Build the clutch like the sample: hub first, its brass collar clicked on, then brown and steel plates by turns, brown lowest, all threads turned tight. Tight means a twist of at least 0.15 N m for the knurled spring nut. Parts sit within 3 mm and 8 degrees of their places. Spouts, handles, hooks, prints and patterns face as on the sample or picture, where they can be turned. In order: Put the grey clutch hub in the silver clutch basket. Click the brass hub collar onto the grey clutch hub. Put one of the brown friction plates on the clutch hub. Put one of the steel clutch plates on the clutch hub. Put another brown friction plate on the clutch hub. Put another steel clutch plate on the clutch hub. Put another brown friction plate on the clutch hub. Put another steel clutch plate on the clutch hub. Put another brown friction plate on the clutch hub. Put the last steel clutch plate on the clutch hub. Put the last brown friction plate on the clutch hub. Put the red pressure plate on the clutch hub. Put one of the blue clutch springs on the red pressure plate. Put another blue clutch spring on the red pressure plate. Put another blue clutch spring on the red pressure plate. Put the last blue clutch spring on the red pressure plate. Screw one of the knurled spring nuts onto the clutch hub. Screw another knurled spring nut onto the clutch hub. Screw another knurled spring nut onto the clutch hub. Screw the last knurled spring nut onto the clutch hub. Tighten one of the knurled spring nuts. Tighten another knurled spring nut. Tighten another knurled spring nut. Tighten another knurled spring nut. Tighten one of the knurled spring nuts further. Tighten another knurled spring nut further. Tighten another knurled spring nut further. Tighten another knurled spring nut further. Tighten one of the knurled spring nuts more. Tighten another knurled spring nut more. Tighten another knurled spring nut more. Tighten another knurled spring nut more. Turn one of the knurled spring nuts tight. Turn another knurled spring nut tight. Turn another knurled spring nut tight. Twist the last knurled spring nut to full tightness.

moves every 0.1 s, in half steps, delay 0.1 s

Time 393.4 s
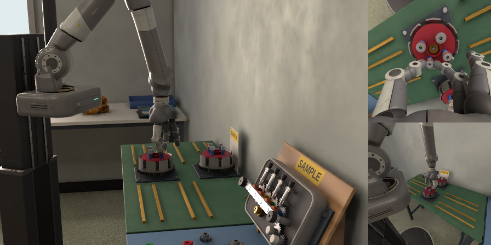C513 R477618665500600500543500590014t500480675i530595676m500517677r470595676e443457655

R502498502500612500500
R502498502500612500500
R502498502500612498500
R502498502500612498500
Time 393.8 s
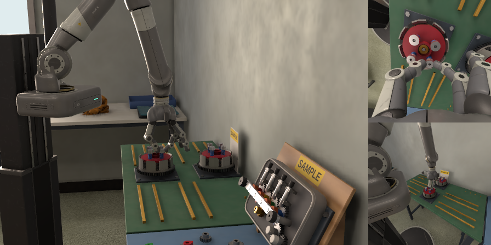C513 R477618665500600500593500537014t500480675i530595676m500517677r470595676e442457662

R502498502500612500500e490504545
R502498500500612500500
R502498500500612500500
R502498500500614500500
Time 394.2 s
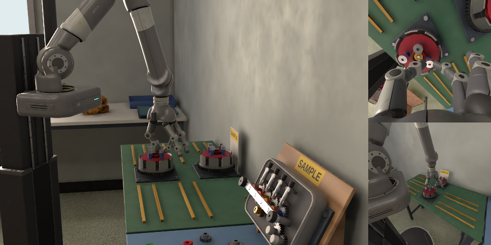C513 R477618665500600500583500444014t500480675i530595676m500517677r470595676e440458671

R502498500500612498500
R502498500500612498500
R500498500500612500500
R500498500500610500500
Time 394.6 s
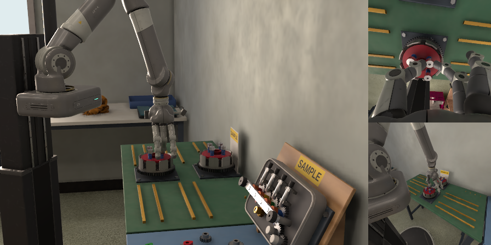C513 R477618666500600500511500401014t500480675i530595676m500517677r470595676e438460681

R500498498500612500500
R500498498500612500500e485522559
R500498500500612500500
R500498500500612500500
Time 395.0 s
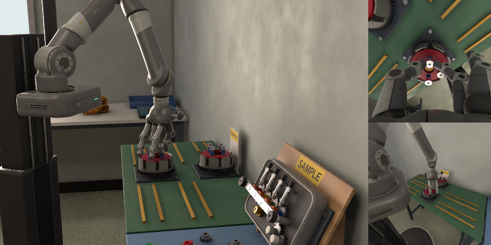C513 R477618666500600500432500427014t500480675i530595676m500518677r470595676e435464693

R498498500500610500500
R500498498500598500500
R500500494498580500500
R499500492498550500500
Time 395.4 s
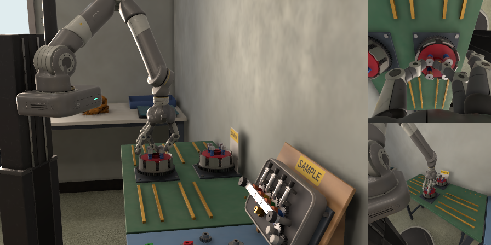C513 R477618667500600501400500496013t500480675i530595676m500517677r470595676e432470705

hold
R497498486m500472486
hold
R497498486498500498500t500519492m500474488
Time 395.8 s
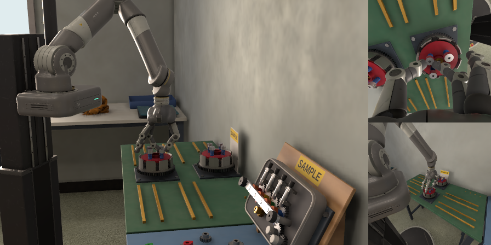C513 R477618668500600501401500511010t500482675i530595676m500515676r470595676e430472708

R497498486498502500500t500509497m500488496
R497498486498504500500t500499500m500499500
R497498486500506500500t500498500m500501500
R495498486500504500500t500497499m500502499
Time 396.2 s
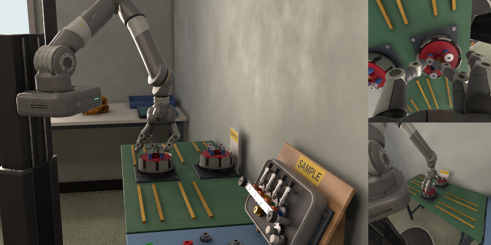C513 R477618667500600500401500515014t500480676i530595676m500517677r470595676e430472708

R497496490t500497499m500502499
R498494496498496500500t500494500i500511494m500505500r500511494
R498488500498476500500t500494500i500517491m500506500r500517491
R498484500500450500500i500522486m500505501r500517490
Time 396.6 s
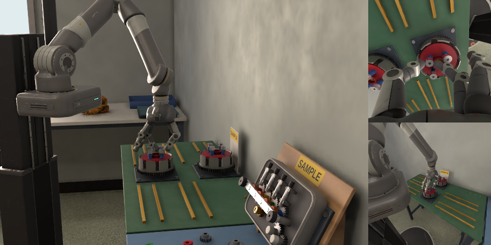C513 R477617666500600500401500513024t500475675i530601674m500522677r470600673e430472708

R500484498500422500500t500498501i500516489r500515490
R502488496500402500500i500512491r500513490
R500492498500392500500i500507494r500510492
R500496500500390500500r500507495
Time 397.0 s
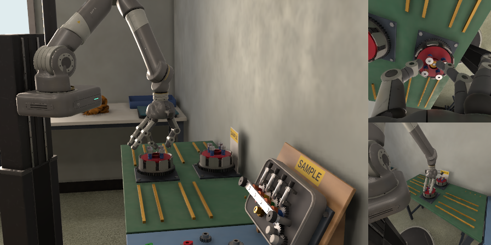C513 R477614665500600500413500451031t500472676i530622659m500526678r470620661e430465700

R500498500500392500500i500503497
R502500500500390500500t500501500i500504496m500499500
R502500500500390500500t500503499i500503497m500496499r500499501
R500500500500392500500t500501500i500505495m500499500r500499500
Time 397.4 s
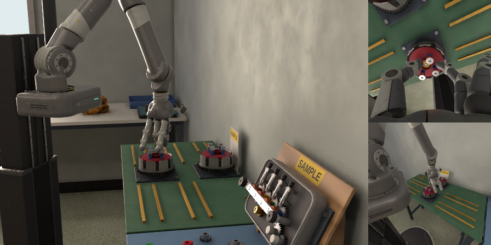C513 R477614665500600500480500402030t500472676i530621660m500525678r470625657e433459687

R500498500500392500500i500505496r500500499
R500498500500392500500r500501499
R500500500500392500500
R500500500500392500500i500501499
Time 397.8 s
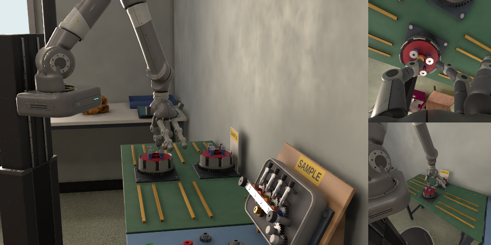C513 R477614666500600500560500420028t500473676i530624657m500524678r470625656e435455677

R500500500500392500500
R500500500500392500500
R500500500500392500500
R500498500500392500500
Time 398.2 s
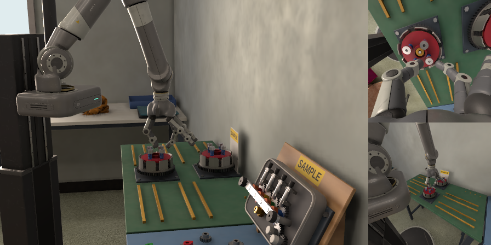C513 R477614666500600500600500493028t500473676i530625657m500524678r470625657e437454667

R500498500500392500500
R498500500500392500500e504500474
R498500500500392500500
R498500500498392500500
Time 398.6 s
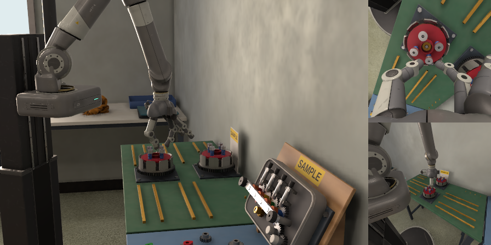C513 R477614666500600500572500570028t500473676i530625657m500524678r470625657e438453660

R500500500498392500500
R500500500500392500500
R500506500500392500500
R498512498500392500500
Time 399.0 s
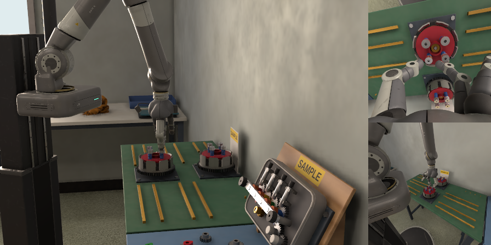C513 R477614666500600500495500600028t500473676i530625657m500524678r470625657e439454653

R500518500500404500500
R500522500500424500500
R500516500500454500500
R500506500500484500500
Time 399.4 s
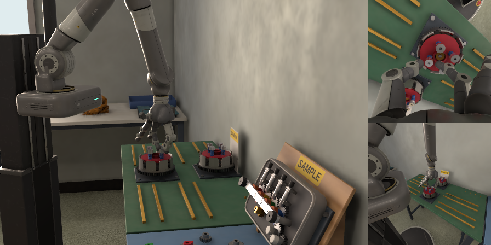C513 R477617666500600500437500578028t500473676i530625657m500524678r470625657e444457646

hold
hold
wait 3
R498500498
hold
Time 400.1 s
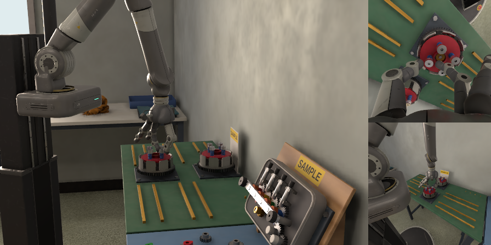C513 R477618666500600500431500573028t500473676i530625657m500524678r470625657e444457646

hold
hold
Rt500509500m500492500
Rt500503499m500496499
Rt500511497i500496503m500485495r500495504
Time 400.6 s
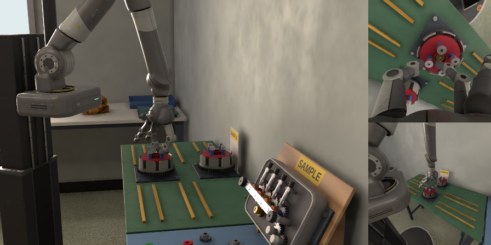C513 R477618666500600500432500573022t500476676i530625657m500521678r470625657e444457646

Rt500500499i500500499m500496500r500500501
R500500500t500502499i500501499m500499500
R500500500t500511496i500498502m500487495r500498502
Rt500520492i500495505m500474487r500493506
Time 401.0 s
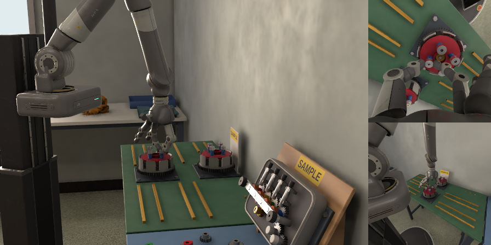C513 R477618666500600500432500573017t500477675i530624657m500518677r470623658e444457646

Rt500523490i500492506m500469484
Ri500492506r500492506
Ri500492506m500469485r500492506
Ri500492505r500492505
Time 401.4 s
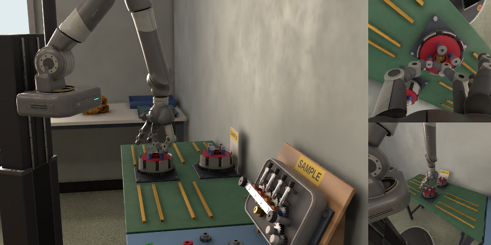C513 R477618666500600500431500573014t500479675i530615665m500517676r470615665e445458646

Ri500492505r500492505
Ri500492505r500492505
R500500500500506500500i500492505r500492505
R500500500500518500500i500492505r500492505
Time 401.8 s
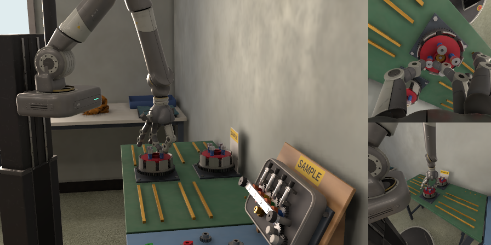C513 R477618666500600500432500573014t500479675i530605671m500516676r470605671e445458646

R500498500500530500500i500493504r500494503
R500498500500538500500
R500500500500544500500
R500500500500546500500i500498500m500468484r500497501
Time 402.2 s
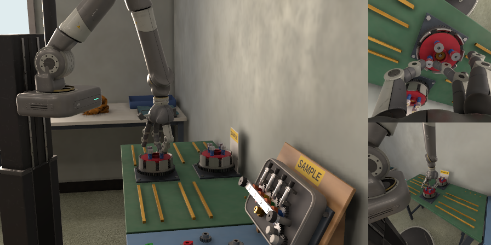C513 R477618666500600500451500587015t500479675i530598675m500517677r470598675e444457647

R498500500500546500500
R494500499500548500500i500498501
R492500499500542500500
R492500499500534502500
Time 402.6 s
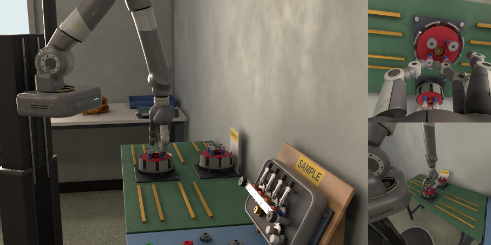C513 R478618666501600500484500599013t500479675i530596676m500516677r470595676e444457651

R492500499500524502500
hold
hold
R492500501498506502500t500517494m500476489
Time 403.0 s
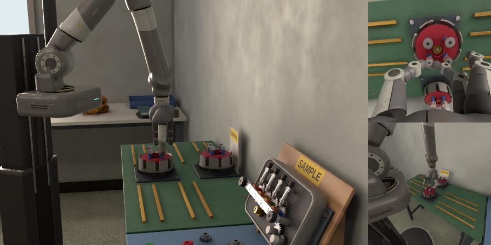C513 R478618666501600500497500600014t500479675i530595677m500516677r470595676e444457652

R492500501500510502500t500506498m500491497
R492498499500508500500t500499500m500501500
R494498499500504500500t500498500m500502500
R496496500t500497500m500502500
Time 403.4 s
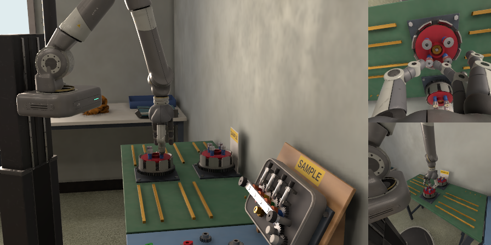C513 R477618666501600500502500600017t500478675i530595677m500518677r470595676e443457652

R498492500500498500500t500500499m500499499
R500484500t500498499m500502499
R496480498500494500500t500499500i500510495m500504500r500510495
R480484496500474500500t500498501i500517491m500505501r500519490
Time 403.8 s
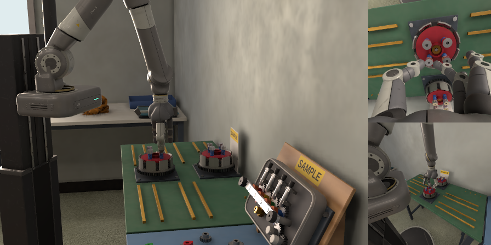C513 R477616666500600500502500600019t500476675i530595677m500519677r470595676e441455652

R463490495500452500500t500498501i500517490r500520488
R455496494500442500500i500514491m500502501r500514490
R455500494500444500500i500510492r500510492
R467508495498462500500i500510492m500501500r500511490
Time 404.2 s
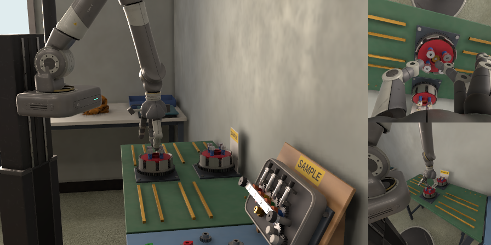C513 R469614664501600500466500594026t500474676i530615665m500523678r470614666e437452649

R484518497500480500500i500508493m500501500r500510492
R494522500500492502500r500505496
R500518500r500504496
R500510500
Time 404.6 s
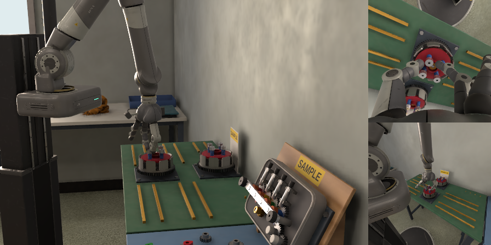C513 R465617664500600500452500588027t500474676i530624658m500524678r470623658e439453649

Rr500502498
Rr500505496
hold
Rr500502498
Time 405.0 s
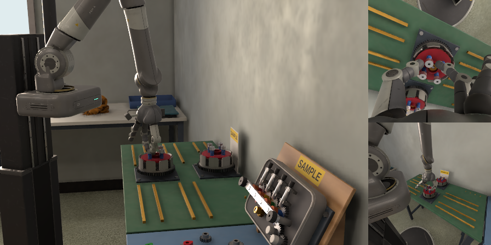C513 R465618664500600500452500588027t500474676i530624657m500524678r470624658e440454650

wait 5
R502502500
Rm500501501
hold
hold
Rt500508500m500492500
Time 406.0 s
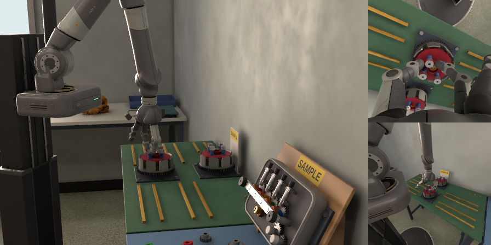C513 R465618664500600500452500588027t500474676i530624657m500524678r470625657e440454650

Rt500502500m500496499
R500500500t500510497i500495504m500484494r500495504
Rt500517493i500493506m500474488r500493506
Rt500523490i500492506m500467484r500493506
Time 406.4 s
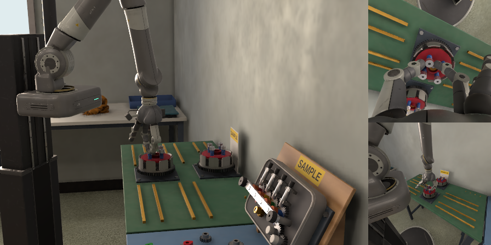C513 R466618664500600500452500588017t500478675i530623658m500518677r470624658e440454650

Ri500492506r500492506
Ri500492506r500492506
Ri500492505r500492506
Ri500492505r500492505
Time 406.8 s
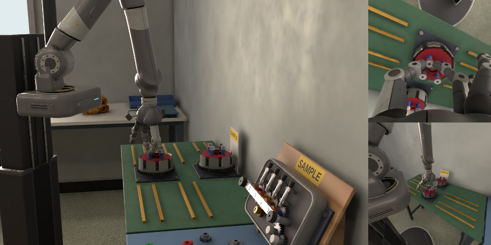C513 R465618664500600500452500588014t500480675i530613666m500517677r470614665e441454650

Ri500492505r500492505
Ri500492505r500492505
Ri500492504r500492504
Ri500492504
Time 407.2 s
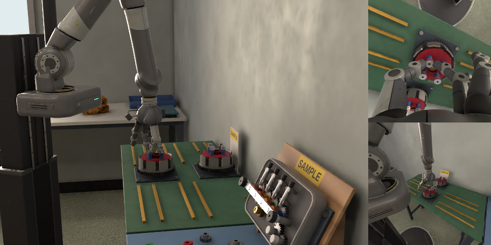C513 R465618664500600500452500588014t500480675i530603672m500517677r470604672e441454650

hold
R498496498i500496502r500496502
hold
hold
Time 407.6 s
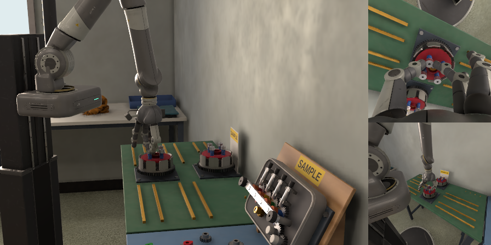C513 R465618664500600500452500588014t500480675i530596676m500517677r470598675e440454650

R498498500500522500500
R498498500500546500500
R498496500500564500500
R498498500500578500500
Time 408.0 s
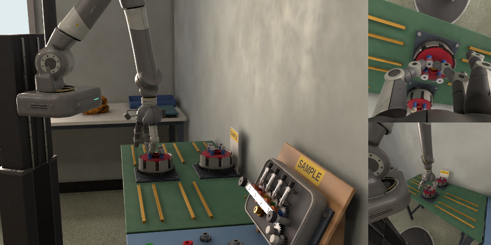C513 R465618664500600500468500595014t500480675i530595676m500517677r470595676e440454651

R498498500500584500500
R498496500500584500500
R498498500500584500500
R500498500500584500500
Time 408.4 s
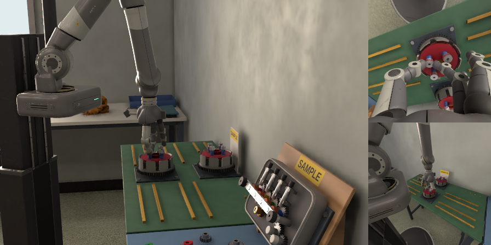C513 R466618664500600500529500596014t500480675i530595676m500517677r470595676e439454655

R500496500500584500500
R500498502500584500500e492498529
R500498502500582500500
R500496502500584500500
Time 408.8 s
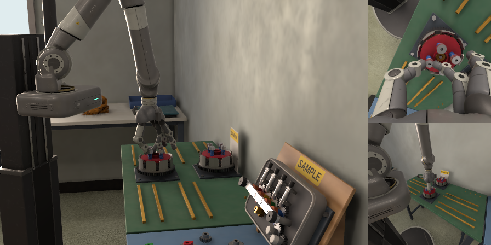C513 R466618664500600500576500565014t500480675i530595676m500517677r470595676e439454660

R500498502500584500500
R500498502500582500500
R500496502500582500500
R500498502500584500500
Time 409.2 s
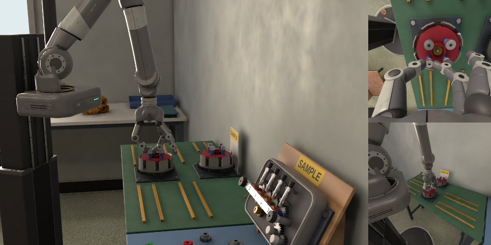C513 R465618663500600500600500507014t500480675i530595676m500517677r470595676e438454665

R502498502500584500500
R502496502500582500500
R502498502500570500500
R502498500500554498500
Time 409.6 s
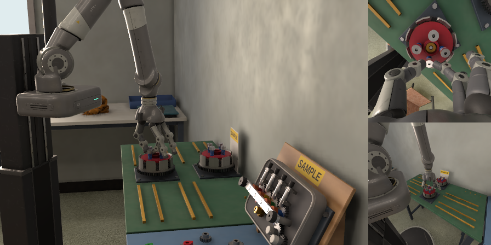C513 R465618664500600500580500440014t500480675i530595676m500517677r470595676e436455671

R504498502500530498500
R506498503502510500500
hold
hold
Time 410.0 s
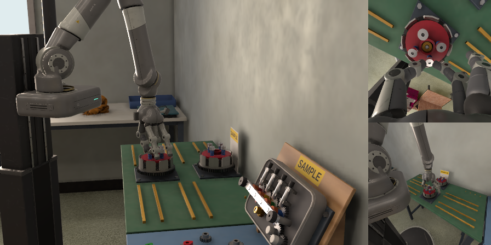C513 R465618663500600500562500422013t500480675i530595676m500517677r470595676e436455673

R506498503500512498500
R506498503500526498500
R506498503500538500500
R508498503500546500500
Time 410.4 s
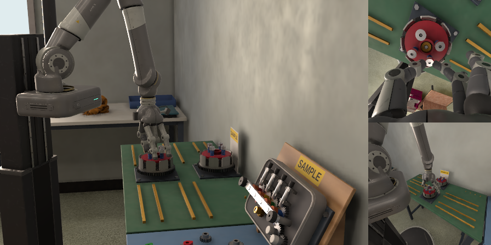C513 R464618663500600500554500416013t500480675i530595676m500516677r470595676e436455673

R508498503500542498500e494504525
R508498501500532498500
R506500501500518500500
hold
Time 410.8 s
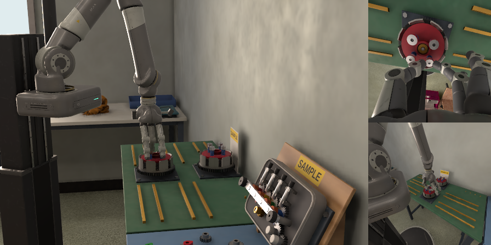C513 R465618663500600500528500404014t500480675i530595676m500517677r470595676e435456678

hold
R504500500500512500500
R504500500500522500500
R504500500500530498500
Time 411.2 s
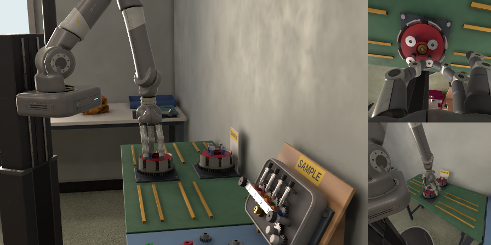C513 R465618663500600500522500402014t500480675i530595676m500517677r470595676e435456679

R504500500500536498500
R506500500500534500500
R508500499500526500500
R510500499500514498500
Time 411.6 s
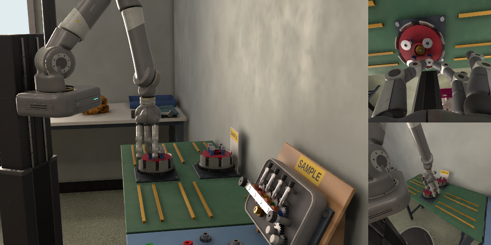C513 R464618664500600500501500400012t500480675i530595676m500516677r470595676e434457682

hold
hold
R510500499500504500500t500516493m500477489
R510498499500508500500t500505498m500492497
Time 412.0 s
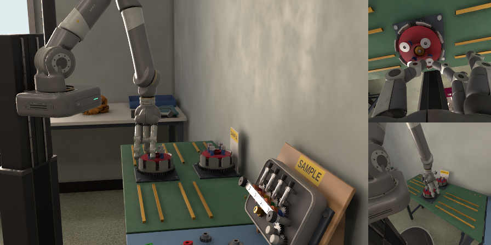C513 R464618664500600500492500400012t500481675i530595676m500516677r470595676e434457682

R510498499500508498500t500499500m500501500
R510498499500506498500t500498500m500502500
R508494497t500497500m500502500
R506492498500496500500t500500499m500499500
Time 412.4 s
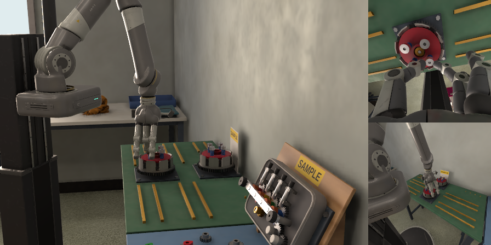C513 R465618664500600500487500401017t500478675i530595676m500519677r470595676e433457683

R502486500500494500500t500498500m500501500
R500480502500490500500t500498500
R502484504500470500500i500508496m500503500r500508496
R507492509500444500500t500498501i500519490m500504500r500517491
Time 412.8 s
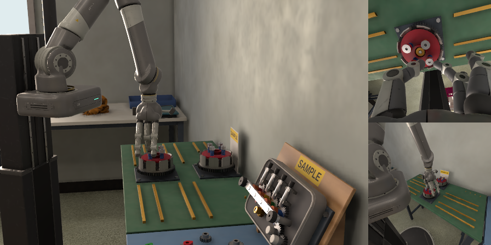C513 R465615664500600500491500400020t500476675i530595676m500520677r470595676e430455683

R511496513500424500500t500498501i500520488r500520487
R511498513500412500500i500515490r500518487
R511500515500404500500i500510492r500512491
R511500517500404500500t500499500i500509493m500501500r500509493
